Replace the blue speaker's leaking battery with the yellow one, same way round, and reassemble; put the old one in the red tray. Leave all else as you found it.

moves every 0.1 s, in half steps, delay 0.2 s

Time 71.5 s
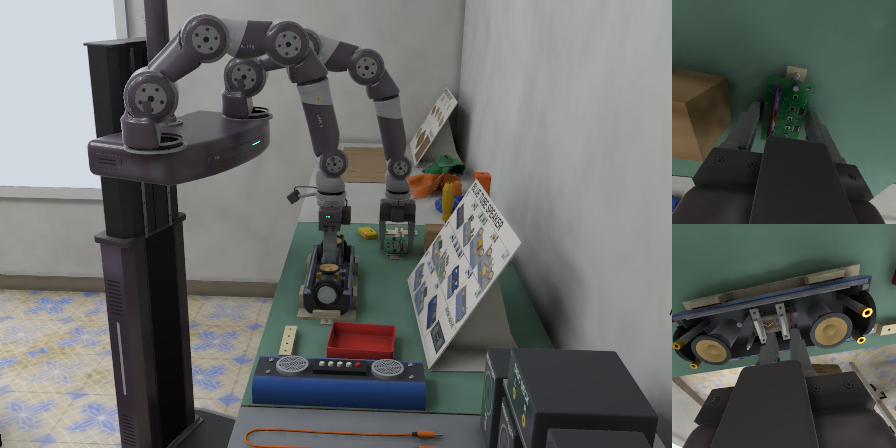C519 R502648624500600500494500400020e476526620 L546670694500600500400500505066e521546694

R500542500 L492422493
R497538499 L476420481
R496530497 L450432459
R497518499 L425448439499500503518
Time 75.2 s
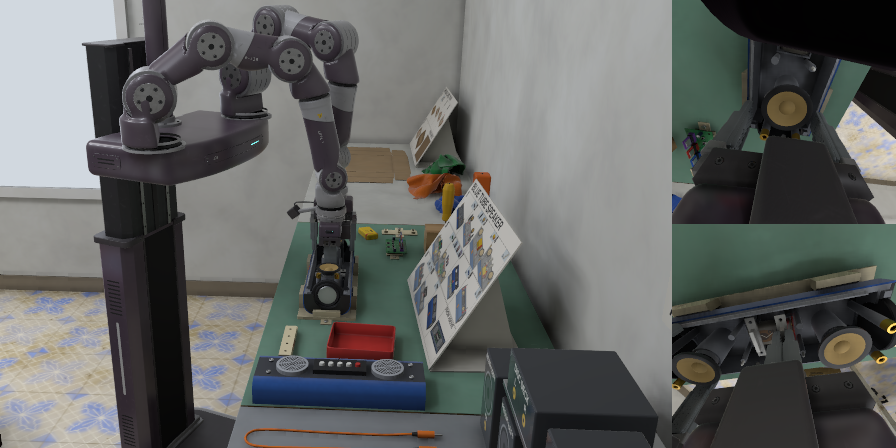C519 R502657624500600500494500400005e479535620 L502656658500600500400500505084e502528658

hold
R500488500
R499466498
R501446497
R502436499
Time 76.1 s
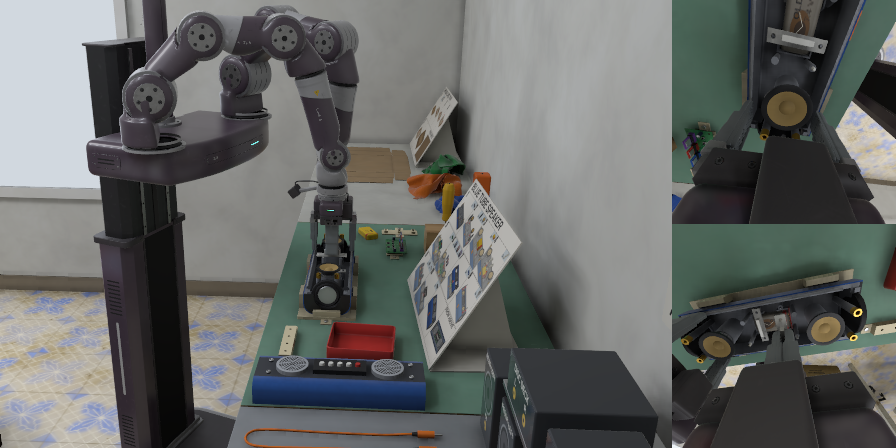C519 R503644623501600500494500400005e475523619 L502656658500600500400500505084e502528658

R561498416 L494428494498490496500
R566512413 L498446483494470494500
R566528413 L500470475493452492500
R563546420 L500488470493438495500
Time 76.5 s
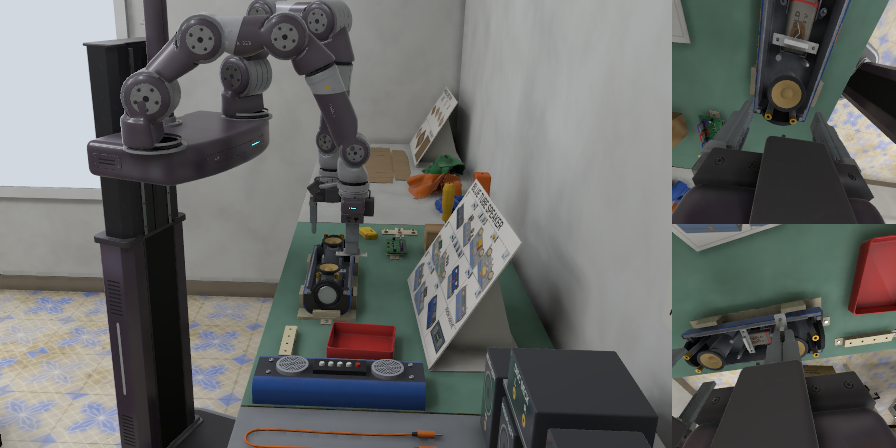C519 R515639608499600501494501400005e477522609 L502643657502600499400502500084e498517660

R556562428 L498498467493432499500
R549572436 L498498467491432500500
R536580450 L498498467491432500500
R520584473 L497498465491430500500
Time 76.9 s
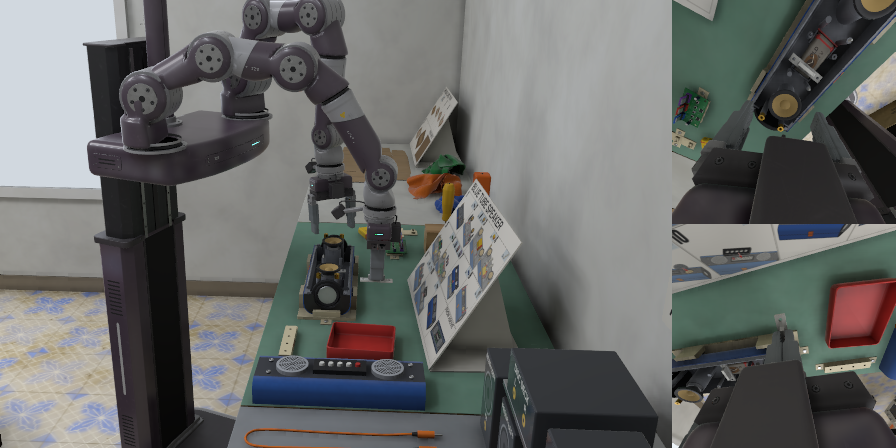C519 R528649591499600500494500400005e483536598 L502641650506600496410504457084e494514658

R504574491 L497498465492430502460
R500556500 L496500468490432503460
R498538501 L496500468491432505460
R498526501 L495500471498432508475
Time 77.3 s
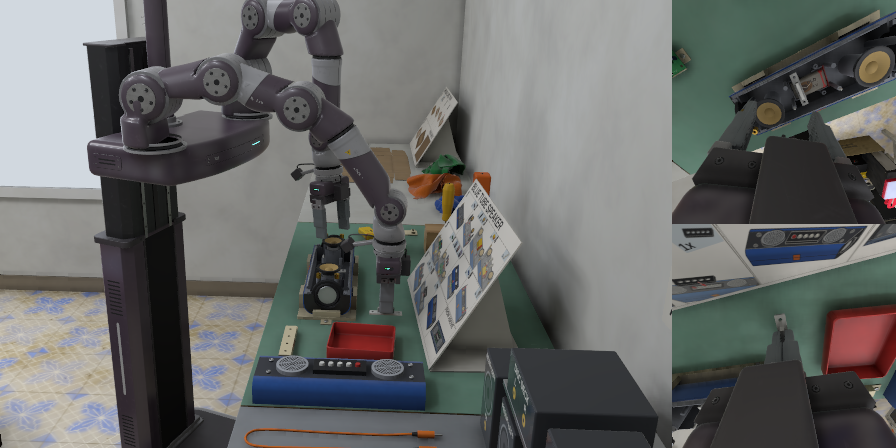C519 R532664586499600500494500400005e485554594 L502641643508599494442500419060e491514654

R498516501 L494506473502440512500
L496518480508454514500
L496528484509468513500
L498534492507482508500
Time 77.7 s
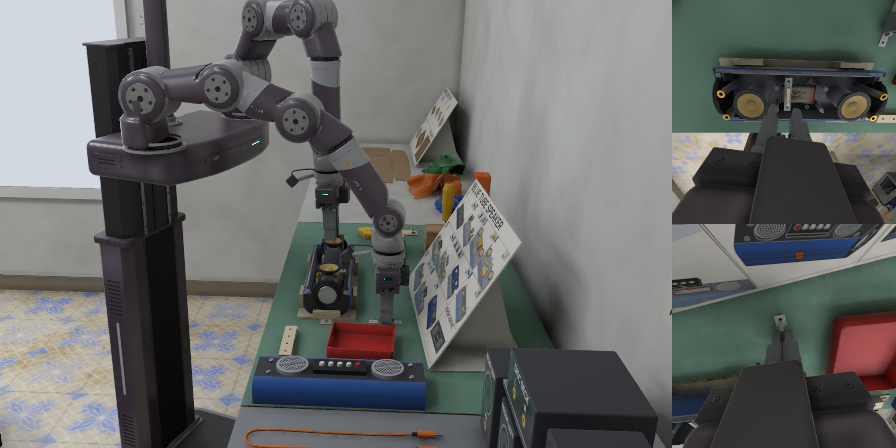C519 R532669586500600500494500400005e485560594 L501642638504600496484497401020e490515650

L498532496503494501500
L498520501
Le512504484
Le511500487
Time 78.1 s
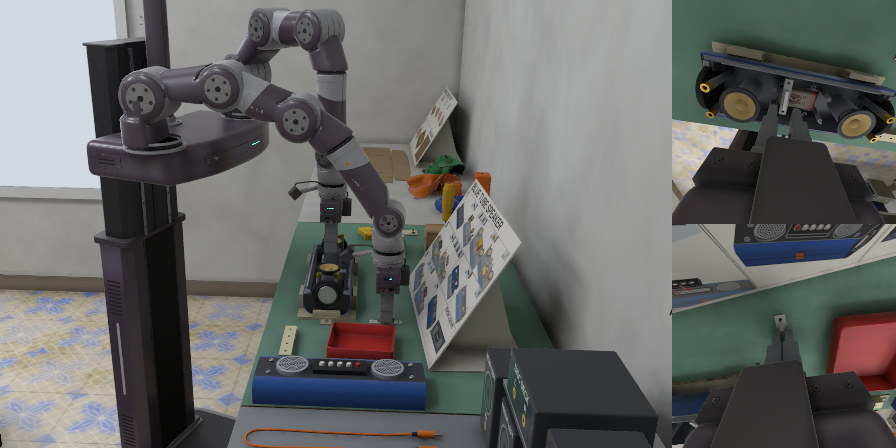C519 R532669586500600500494500400005e485560594 L501649636500600500495500400020e494521644

Le509498488
Le509498488
Le509498488
Le509498488
Le509498488
Le509498488
Le509498488
Le512500489
L499500498
Le513500486
Le513498486
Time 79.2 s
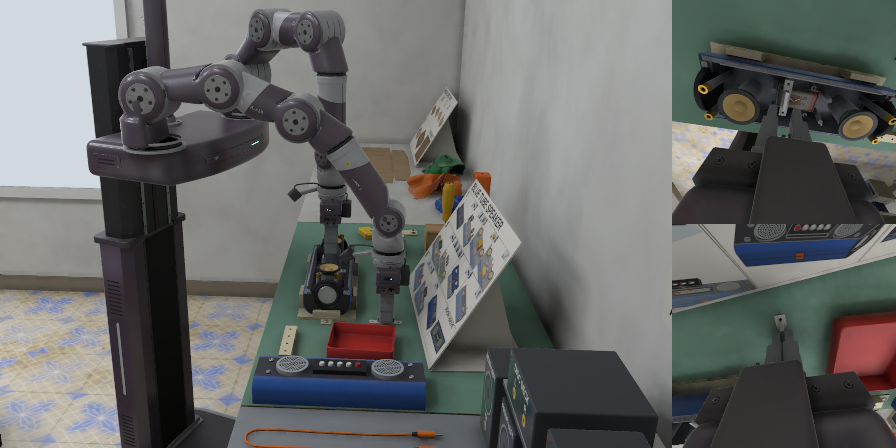C519 R532669586500600500494500400005e485560594 L501649636500600500495500400020e494522644

Le512498489
hold
hold
R498498501
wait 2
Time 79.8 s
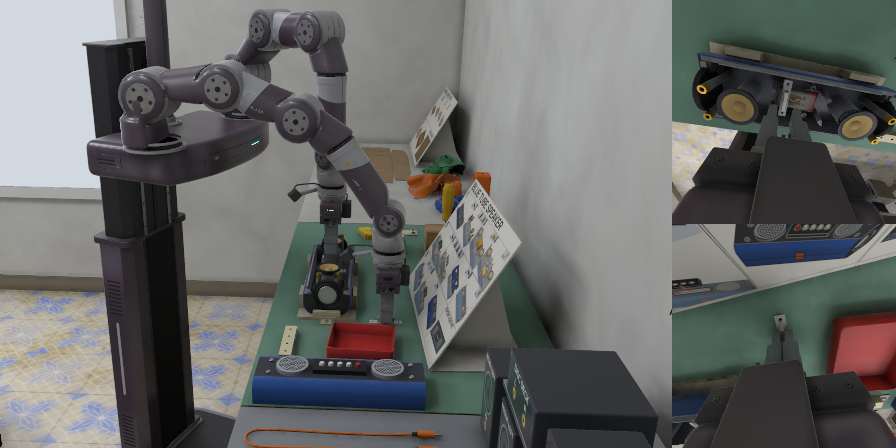C519 R532669586500600500494500400005e485560594 L501649636500600500495500400020e494522644

hold
hold
R498498501500500500515 L498498501
hold
hold
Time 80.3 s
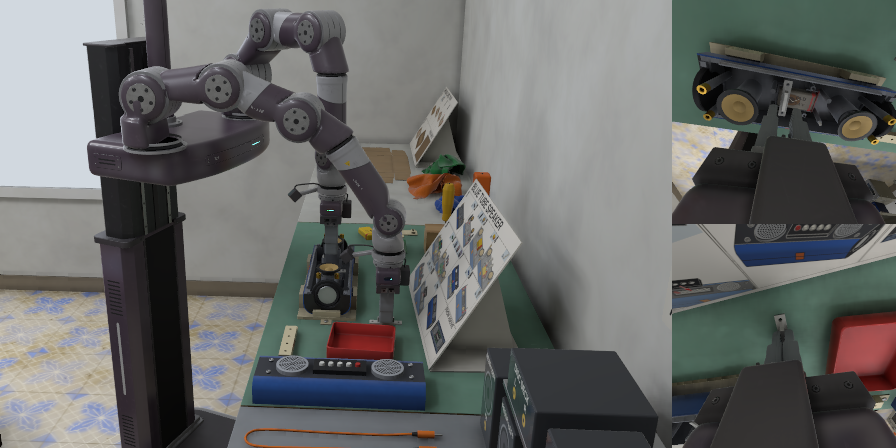C519 R532669586500600500494500400005e485560594 L501649636500600500495500400020e494522644

hold
R498490501 L498508501
R496470502 L500524500
R495446503500498500500 L502538499
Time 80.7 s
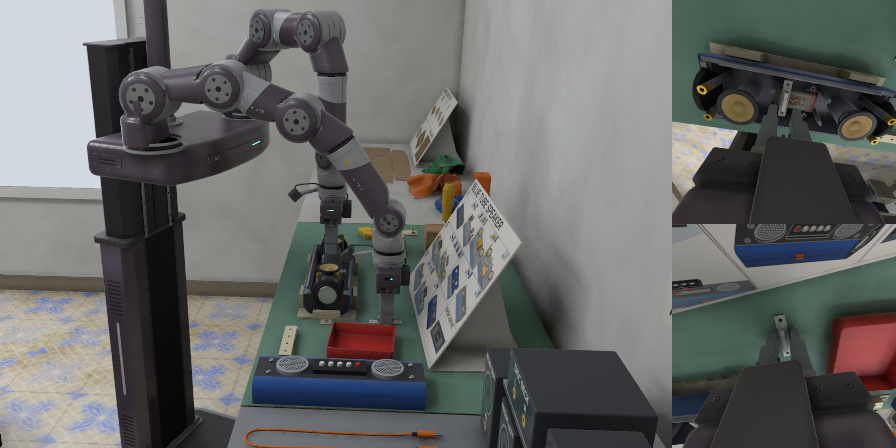C519 R532668586500600500494500400020e485560594 L501649636500600500495500400020e494522644

R491428505500490500500 L500542500
R481420511500474500500 L498536501
R464422518500450500500 L496528502
R450430525501432502540 L498518501
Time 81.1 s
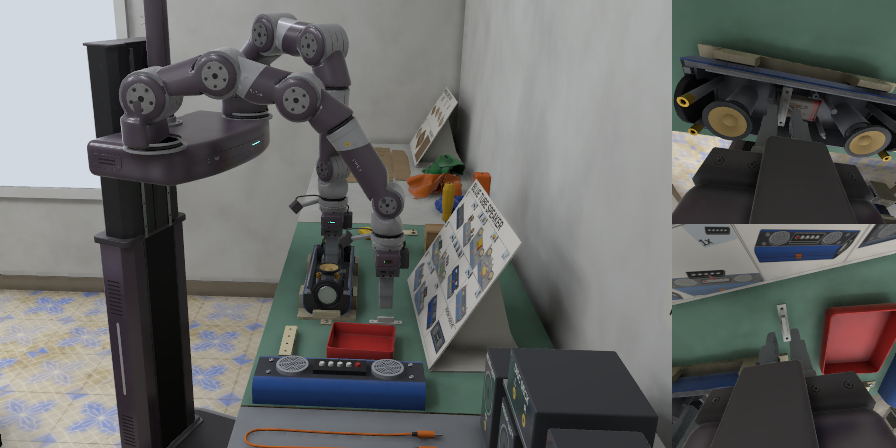C519 R531657587501600500499500400020e485550595 L502657636500600500495500400020e496529642

R443440529501426502540 Le513508486
R441452530501424502540 L498500501500500500480
R445466528499424503524
R448478526499424503500
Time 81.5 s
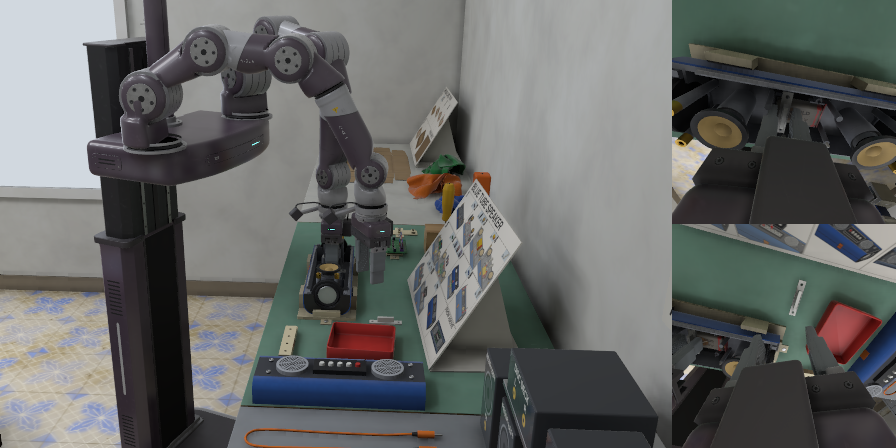C519 R521644592501600500544500410075e481532597 L502661636500600500495500400019e496533642

R450488525500424500500
R448494526500424500500
R446496525501426502500
R450504525501432502500
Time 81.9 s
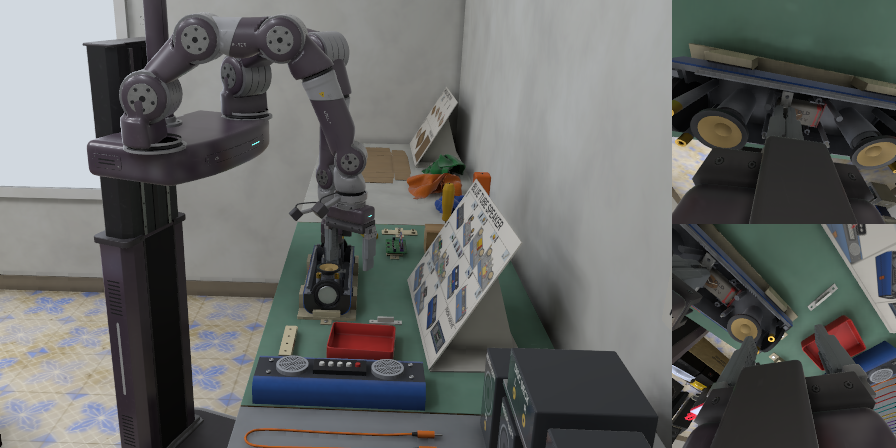C519 R511640597501600500584499446084e477523600 L502661635500600500495500400005e496533642

R459516520500442500500
R471534514500460500500
R483556507
R495562503500496500500
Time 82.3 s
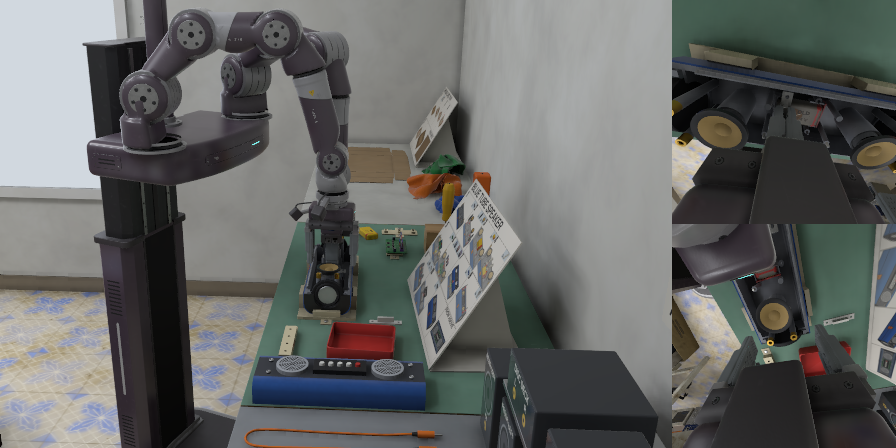C519 R502642602500600500599500490084e474520603 L502661635500600500495500400005e496533642

R498548501
R498530501
R496520502
R498516501
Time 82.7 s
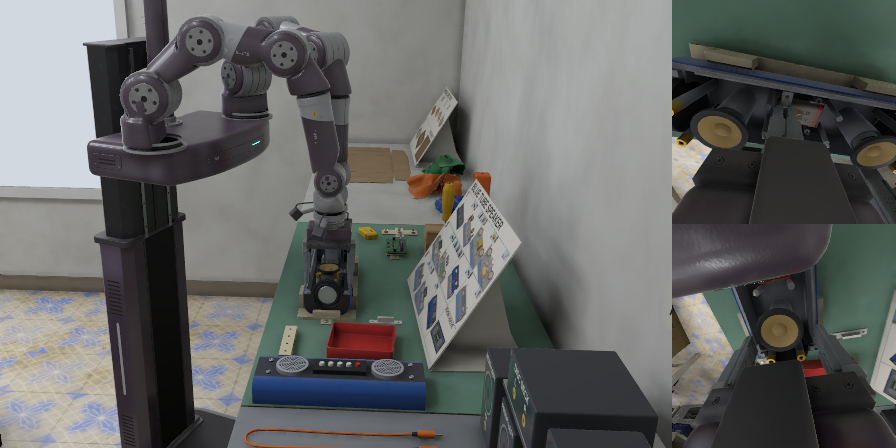C519 R501653602500600501600500494084e478530604 L502661635500600500495500400005e496533642

R498516501500500500500
R498520501
hold
hold
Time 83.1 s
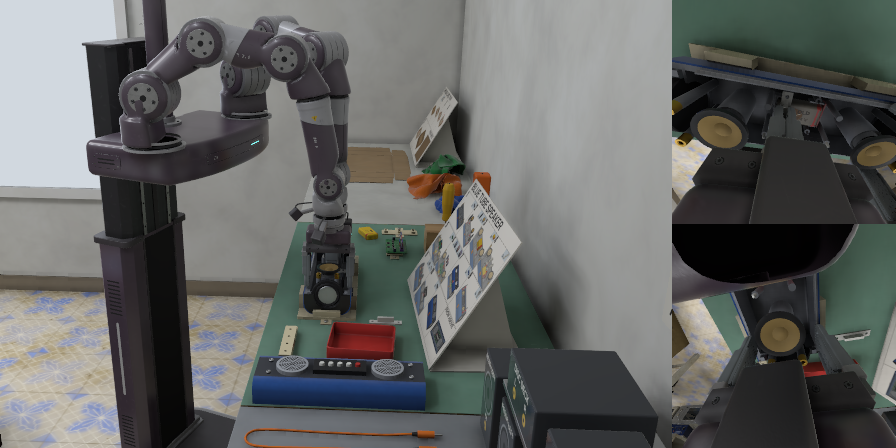C519 R501655602500600500600500494084e478532604 L502661635500600500495500400005e496533642

hold
L498494501
L498490501
L498486501
L498488501
hold
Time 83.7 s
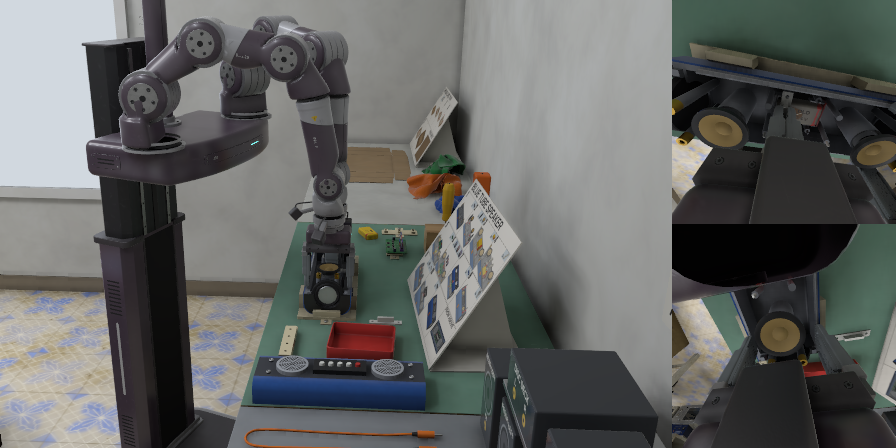C519 R501655602500600500600500494084e478532604 L501660636500600500495500400005e496533642

hold
hold
hold
hold
L504498498
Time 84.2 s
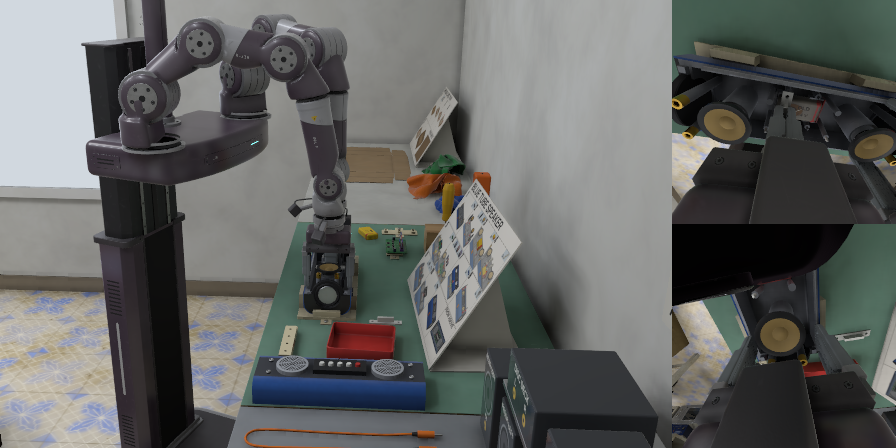C519 R501655602500600500600500494084e478532604 L501659636500600500495500400005e496531642

hold
L504500498
hold
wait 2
L500478500
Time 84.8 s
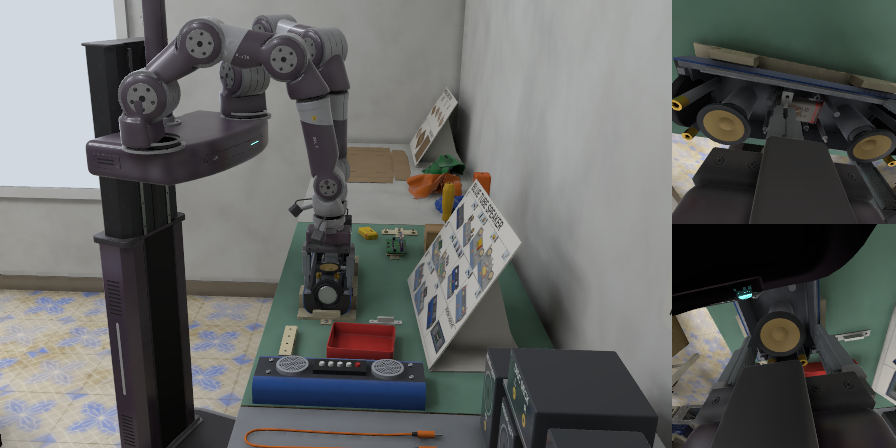C519 R501655602500600500600500494084e478532604 L501658635500600500495500400005e496531642

L500456500
L501442502
R498518501 L504440503
R498500501 L517438511
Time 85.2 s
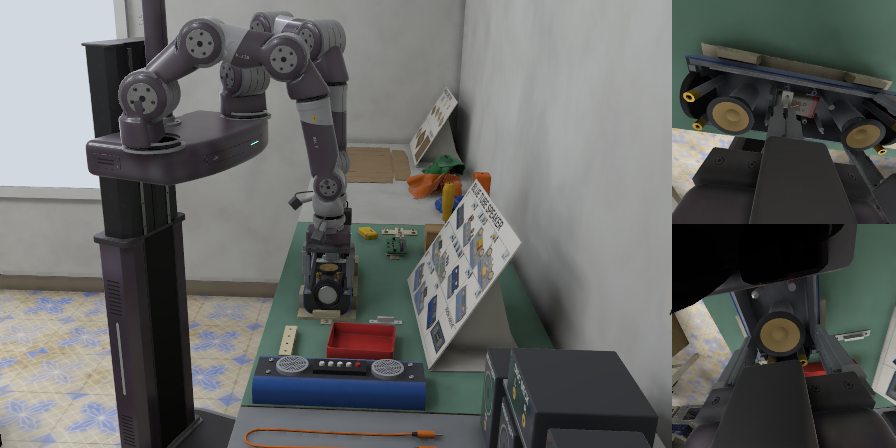C519 R501655602500600500600500494084e478532604 L501653635500600500495500400005e495527643

R498478501 L537442521
R498446501 L561462537
R498426505 L577484549
R498432529 L585506556
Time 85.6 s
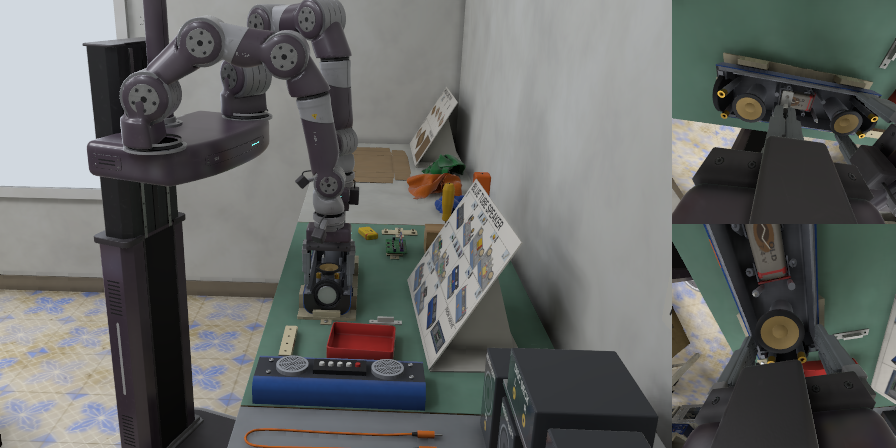C519 R501652602500600500600500494084e478531604 L507641638500600500494500400005e494516649

R503452555 L587524555
R505474579 L583546550
R504494594501500502462 L575560545
R503514592 L564570538
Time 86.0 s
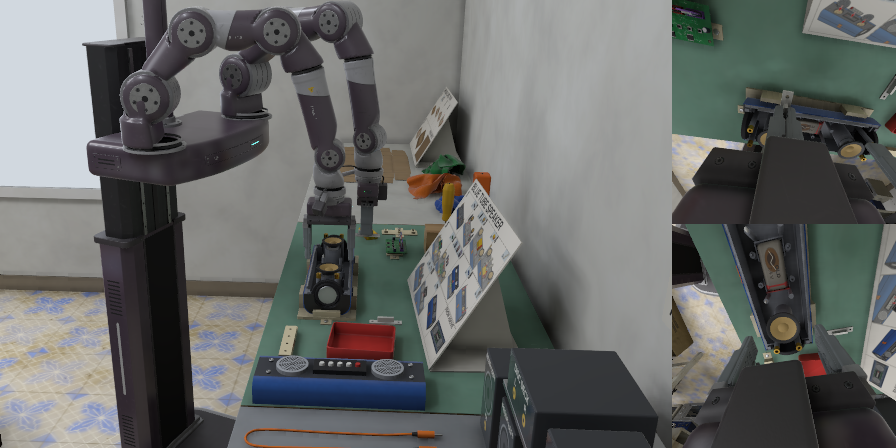C519 R501640610500600500600500494084e474519608 L525643648499600500495500400005e504518659

R502528579500500500500 L551574531
R499532553 L531576519
R499528530 L511572508501502497500
R498516513 L500558500
